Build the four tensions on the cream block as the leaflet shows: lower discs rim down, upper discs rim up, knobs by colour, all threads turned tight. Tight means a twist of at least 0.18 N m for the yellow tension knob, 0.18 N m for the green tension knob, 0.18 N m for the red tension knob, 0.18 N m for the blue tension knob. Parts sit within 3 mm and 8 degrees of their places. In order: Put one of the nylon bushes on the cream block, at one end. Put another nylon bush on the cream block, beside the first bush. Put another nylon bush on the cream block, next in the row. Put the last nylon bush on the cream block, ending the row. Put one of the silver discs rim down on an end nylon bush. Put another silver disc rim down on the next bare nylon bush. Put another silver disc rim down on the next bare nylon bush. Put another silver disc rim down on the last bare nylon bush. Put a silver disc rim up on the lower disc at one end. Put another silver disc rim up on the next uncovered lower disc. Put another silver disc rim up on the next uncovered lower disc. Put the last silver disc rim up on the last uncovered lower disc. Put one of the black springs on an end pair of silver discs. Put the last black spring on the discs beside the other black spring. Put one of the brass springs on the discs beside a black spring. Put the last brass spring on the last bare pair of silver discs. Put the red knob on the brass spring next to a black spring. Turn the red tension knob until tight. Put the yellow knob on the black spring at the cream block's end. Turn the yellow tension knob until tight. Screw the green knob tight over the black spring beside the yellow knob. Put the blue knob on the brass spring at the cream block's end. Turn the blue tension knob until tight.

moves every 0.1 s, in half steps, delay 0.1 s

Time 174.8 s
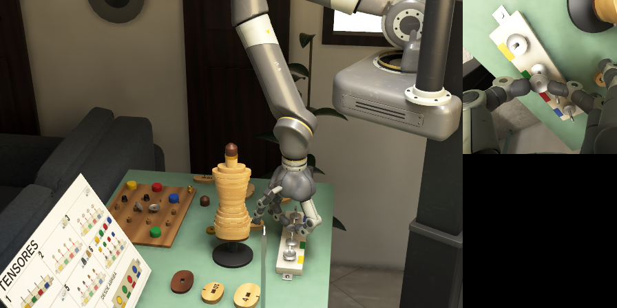C527 R537725595500600500432500573022t500475658i530595676m500521660r470597676e508566626

R499508502
R500510500
R500510500
R500510500
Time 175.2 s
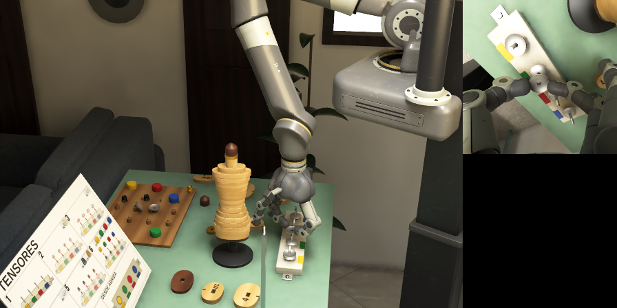C527 R536726596500600499432500573022t500475658i530595676m500521660r470597676e508568627

R500510500
R500510500
R500510500
R500510500
